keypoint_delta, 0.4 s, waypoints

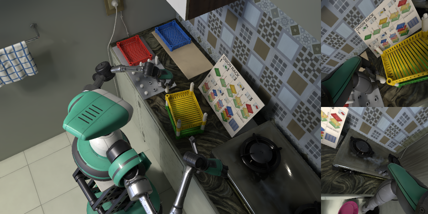R 218 1296 486, 0 100 1, 99 0 11, 96, tips 15 -12 123, 21 106 124, 4 106 125, -13 107 122, -28 104 102. L 20 1361 1028, 0 100 1, -88 0 -47, 13, tips 15 -32 124, 24 -59 126, 7 -61 125, -10 -42 56, -22 -42 51. Base. Camera 2438, -1 84 54, 100 1 0

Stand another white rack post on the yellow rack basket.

R500500500499500500499501500 L502508492511500506489500494t502483495i498509497m499508497r501501501l500500500 B500501500
